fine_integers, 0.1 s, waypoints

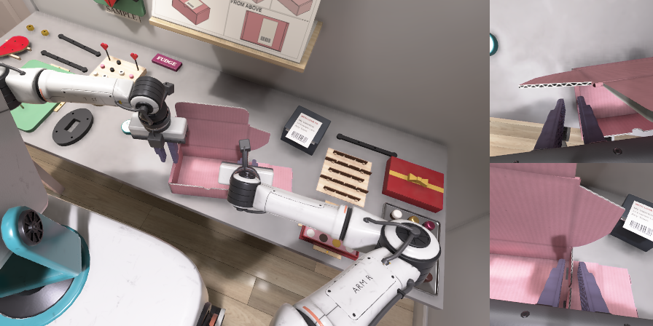R 499 -105 871, 66 14 -74, 21 -98 0, 24. L 428 108 882, 2 0 -100, 26 -96 1, 23. Base. Camera 90 -191 1601, 48 11 -87, 34 -94 7
49856,-10498,87117,-28449,-3119,-11041,2385,42759,10813,88232,31077,4154,294,2349,0,0,0

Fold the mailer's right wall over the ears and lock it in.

49423,-12248,89617,-28847,-2007,-9815,0,42282,10778,87139,31188,4086,41,2381,-2,0,-7
